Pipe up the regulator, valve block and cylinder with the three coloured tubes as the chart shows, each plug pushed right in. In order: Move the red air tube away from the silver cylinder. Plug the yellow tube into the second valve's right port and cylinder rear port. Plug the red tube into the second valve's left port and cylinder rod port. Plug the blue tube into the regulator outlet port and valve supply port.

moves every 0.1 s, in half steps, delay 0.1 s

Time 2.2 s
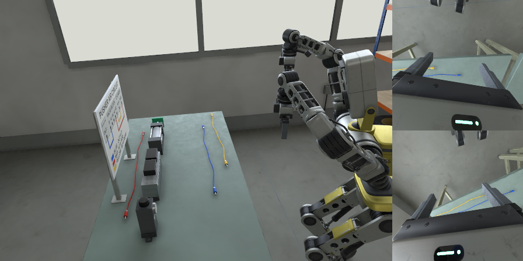C530 R605627579500600500478500402110e666606596 L580648495500600500478500402110e603627436

hold
B502500496
B508500486
B516500473
L497502503 B523499460
B529498448
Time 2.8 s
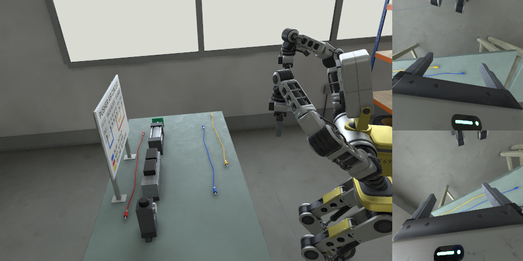C530 R605627584500600500473500404110e666606598 L575648502500600500473500404110e597627440

R501500504 L500500503 B534498439
B538498433
B541498429
B541497427
B540497428
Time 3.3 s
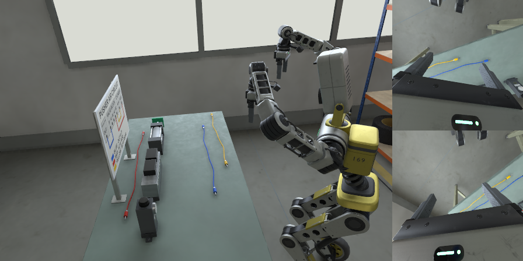C530 R606627607500600500450500414110e669606605 L557648536500600500450500414110e564627468

B538497432
R501500499 B535498439
L500500500 B529499447
B523499458
R500498497 B516499470
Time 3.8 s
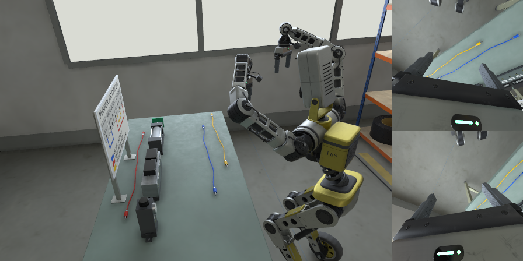C530 R613627629500600500431500428110e674606612 L548649571500600500431500428110e538627505

B509500484
L499500496 B505500494
B509500496
L500500500 B520500491
B532500484
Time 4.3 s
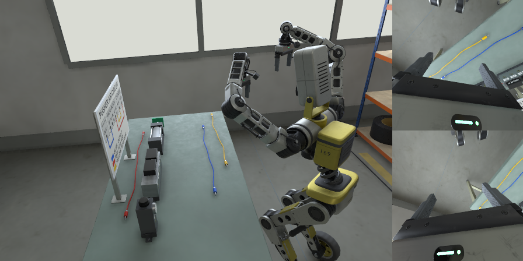C530 R614626634500600500427500432110e674606614 L546648579500600500427500432110e532627516

B542499478
B550499474
B556499471
B561498468
B564498467
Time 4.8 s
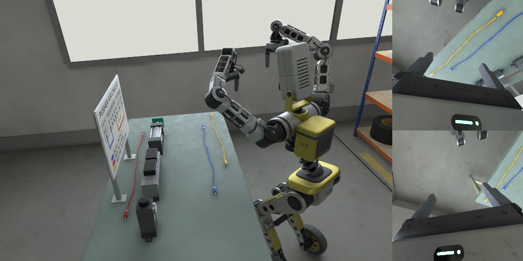C530 R606627656500600500421500439110e665606628 L534648607500600500421500439110e515627543

B565498467
B563498468
B559498469
B554498471
B548499475
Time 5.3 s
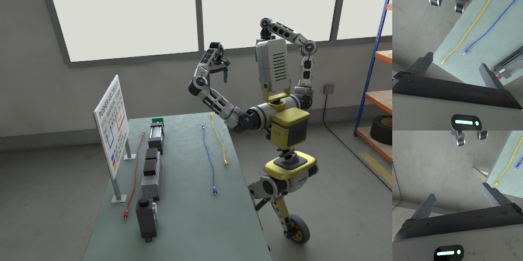C530 R599627686500600500414500449110e654606651 L521649647500600500414500449110e495627586

B539499480
B529500485
B519500490
hold
hold
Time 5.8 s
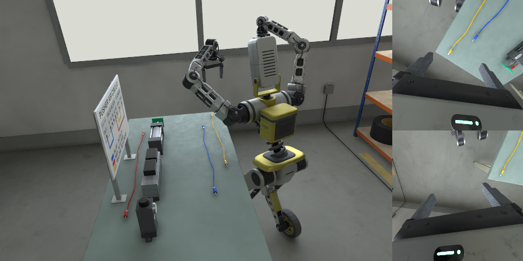C530 R597627701500600500411500455110e650606665 L517649667500600500411500454110e485627611

hold
R499500499
hold
hold
hold
R522518513504514502500e532512509 L481506490501484501500e492498475
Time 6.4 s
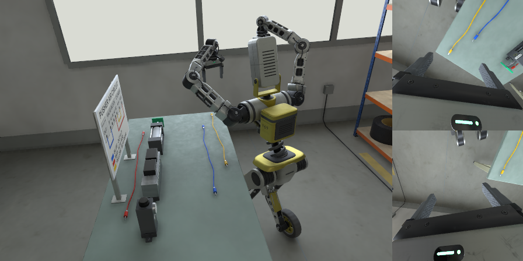C530 R597627700500600500411500454110e650606665 L517648666500600500411500454110e485627611

R543536524508528503500e564524518 L460514479504470502500e484494452
R551540527510532505500e571532523 L456514475505466503500e484494442
R551538527511532503500e567538524 L455514473504464504500e488496447
R551540530513532502500e561542523 L453514475504464504500e486504454
R551540530513532502500e557544522 L455514476504466504500e483510459
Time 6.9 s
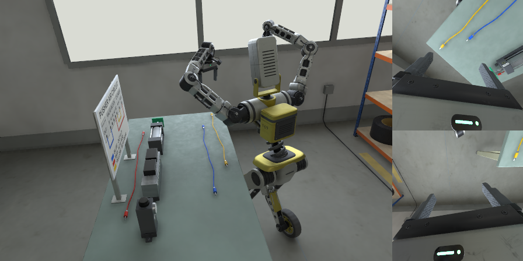C530 R607635706498600508403500476110e664613669 L508652661497600503425500434110e482626599

R549540528511532501500e553548523 L455514476504466504500e484512464
R551540527511532501500e548550524 L455516473504464504500
R552540529510532499500e544552522 L453514475502464506500
R552540529510532499484e538554522 L453514475502466506500
R552540529511532498500e534556520 L455514473502466506500
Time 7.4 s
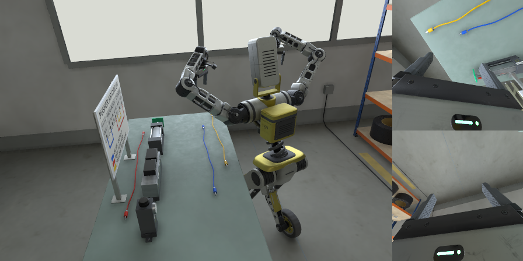C530 R621646714501598519400500507110e678627676 L495656654492600505452500412110e478630589

R554538527511532498478e532548512 L455514473502464506500
R555538526510532496500 L455514473500466506500
R554540527512532495486 L455514473500466506500
R552540526510532494500 L453516475501464507500
R554540524510532494485 L452516473501464507500
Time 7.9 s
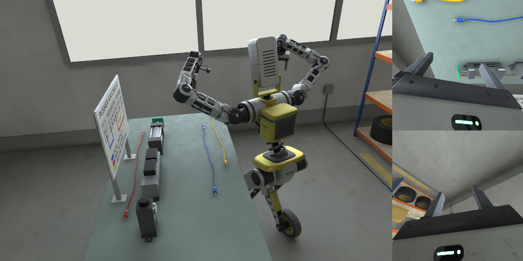C530 R636657722511595528407500537065e687640678 L482660647485599502484500401110e474634581

R555540526510530494500e523530493 L453514472500466506500
R552538526509530495491e519524491 L455514470500466506500
R544530522507526493500e513520494 L453516472500466506500e497512479
R536524516506520495497e510516496 L451516472498466507500e500506479
R522516510504514496500 L452514470498464507500e501504480
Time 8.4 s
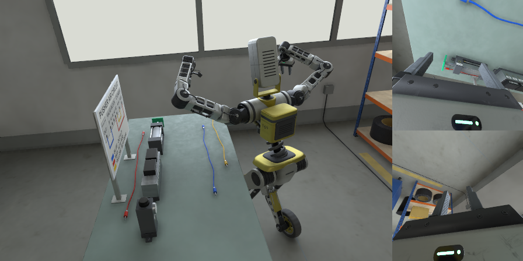C530 R651668729525592531422500562041e693648677 L469664639480598497517500402110e472639575

R514510506503508497500 L452516467497464505500e501504480
R507506502501504499500 L451516469497466505500e502504482
R503502500500502500500 L448516469497466505500e501504483
L449516467497466505500e501504486
L448518466497464505500e501506489
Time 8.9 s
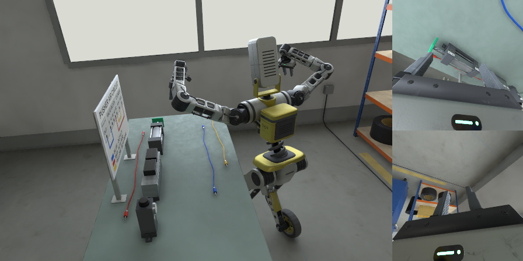C530 R655670730529591531427500568038e694650677 L455669630477596487549500413110e473641570

L447518467497464505500e500506492
L445518466497466505500e498506494
L443518463496466504500e496508496
L441520461496466504500e496510498
L437522462496466504500e494512505
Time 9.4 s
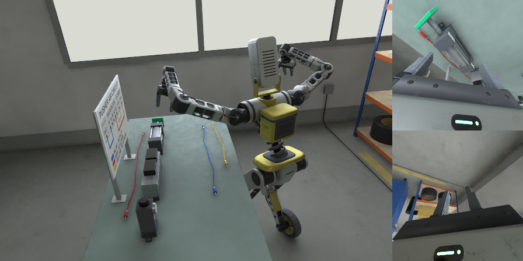C530 R654670730529591531427500568038e694649677 L440674621480595476576500435110e472642568

L436522461494464505500e492514509
L430524455493464504500e489516512
L425524452494466502500e488522516
L421526450494466502500e486524526
L419528449494468502500e485524537
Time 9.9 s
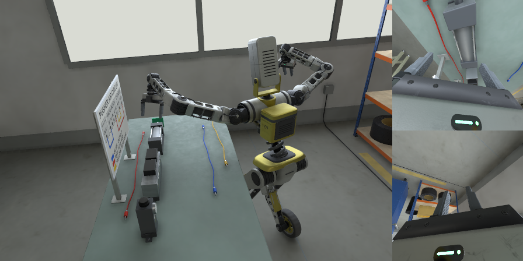C530 R654670730529591531427500568038e694649677 L421680608487593466593500464110e470647571

L428528455496472504500e486518542
L436528461496474504500e488516553
L441538467496478501467e491522565
L450564474497482500500e489536560
L464578481499488501460e489544539
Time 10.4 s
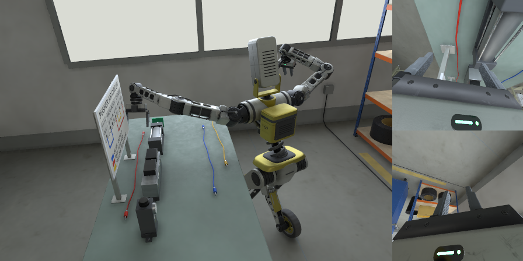C530 R655670730529591531427500568038e694650677 L402689596497591459600499491104e466653585

L482576492499494501476
L494560500500500503480
L499538501
L499522501
L500510503
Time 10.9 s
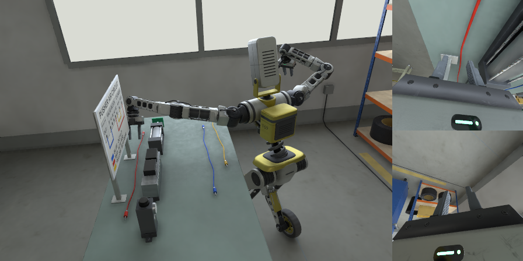C530 R654670730529591531427500568038e694650677 L398706593498591458600500497044e464661587

hold
L500500500
hold
hold
hold
L500524500
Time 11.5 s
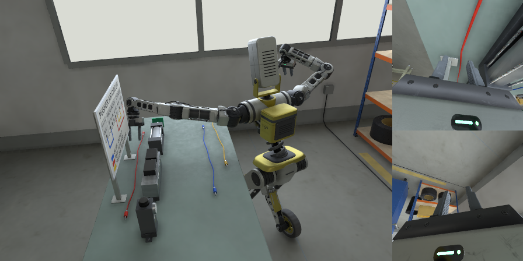C530 R654670730529591531427500568038e694650677 L397708594498591458600501497044e464662587

L501548499
L500552497499498499500
L500542500
L500534503
L500528500
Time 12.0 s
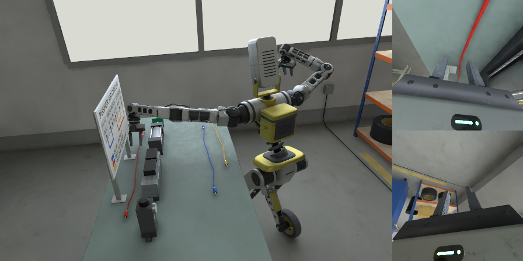C530 R654670730529591531427500568038e694650677 L398718593499590457600500498044e463666586

L500520500
L500514500
hold
L500510500501500499460
L500510500501500499460
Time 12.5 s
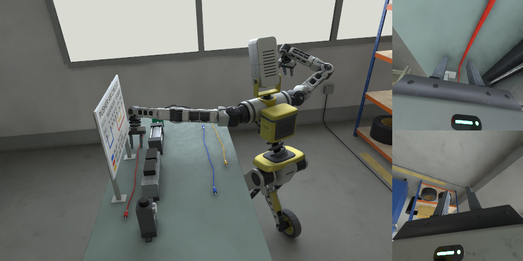C530 R655670730529591531427500568038e694650677 L398721593499590457600500498044e463667587

L499510499500500500475
hold
hold
hold
L500464497
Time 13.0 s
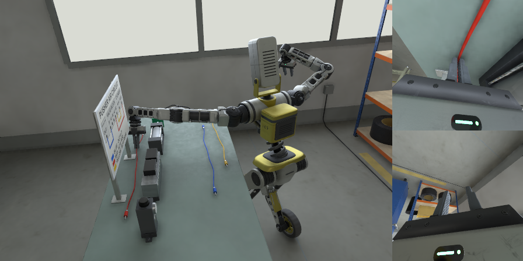C530 R655671730529591531427500568038e694650677 L398721594499591458600500498004e463667586

L500420497501502501500
L506394500502502506500
L511394501504500510500
L514396501506502516500
L515396502507504520500
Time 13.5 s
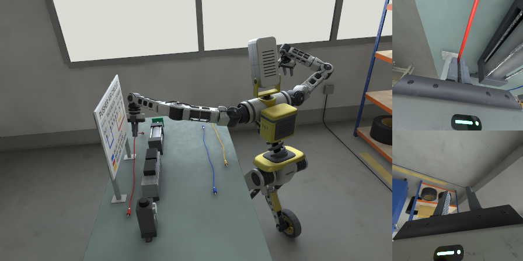C530 R654670730529591531427500568038e694650677 L399698594493591460600506497004e465659581

L515396505507504523500
L512398508508506527500
L509404510508510530500
L509410513511512530500e510486469
L508414515512512532500
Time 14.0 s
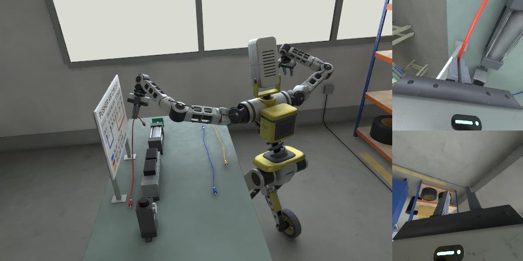C530 R654670730529591531427500568038e694650677 L403670596467589470594532491004e467655569

L506416513512512532500
L505418514511512530500
L506418516509510532500
L506416516511510533500
L508414515514510533500
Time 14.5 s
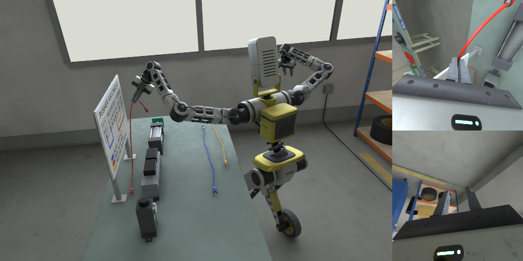C530 R654670730529591531427500568038e694649677 L405647600438577484579560487004e469652564

L508414515514508533500e501496501
L509414516512508532500e501496504
L507412517512508532500
L507404517512508535500
L507398520511508533500
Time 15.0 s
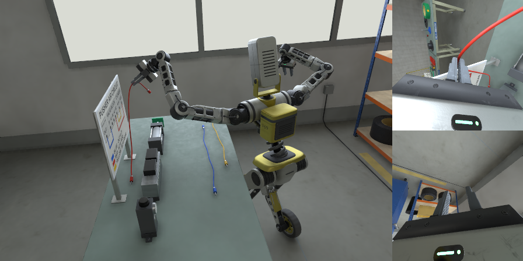C530 R654670730529591531427500568038e694649677 L407622604417555499555583490004e470649564

L507394523511510530500
L506392527510512529500
L504390529507514529500
L503392530507514526500
L503392530506514524500
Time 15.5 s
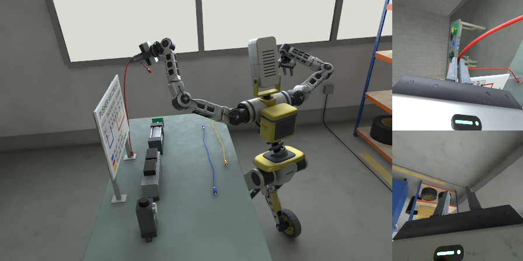C530 R654670730529591531427500568038e694649677 L408592611405530512529595493004e473639569

L504392531506514524500
L504394531507512523500
L504406526507512520500
L503422521505510517500
L502436517505508514500
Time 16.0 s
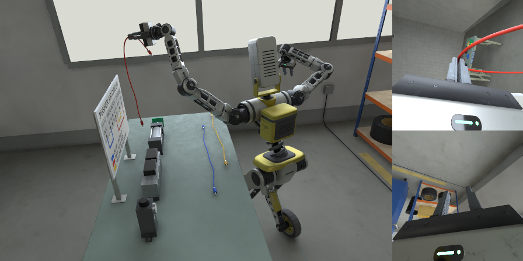C530 R654670730529591531427500568038e694650677 L409565619404510526509600497004e481625579

L502448514505506512500
L501462510502504509500
L501476507502502506500
L501486504501502504500
L500492503
